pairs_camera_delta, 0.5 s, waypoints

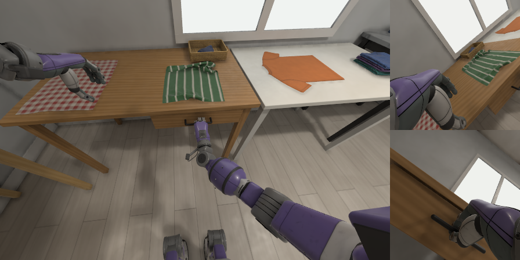R 11 -34 708, -9 -36 93, -6 -93 -36, 0, tips 15 43 123, 21 53 126, 4 50 124, -12 56 121. L -303 -126 395, 3 40 91, -14 91 -40, 52, tips 15 -13 124, 21 -81 125, 4 -80 125, -12 -81 121. Base. Head -6 54. Camera 1260, 0 -59 -81

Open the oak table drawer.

R: position x=+2 y=+25 z=-21 rotation rx=+0.2 ry=+0.1 rz=+0.0 thumb thumb_x=+4 thumb_y=+31 thumb_z=-17 index index_x=-3 index_y=-23 index_z=-11 middle middle_x=+0 middle_y=-8 middle_z=-4 ring ring_x=+0 ring_y=-3 ring_z=-1 | L: position x=+0 y=+0 z=-1 grip=+1 thumb thumb_x=+0 thumb_y=+0 thumb_z=+0 index index_x=+0 index_y=+0 index_z=+0 | head pan=-0.1 tilt=+0.0
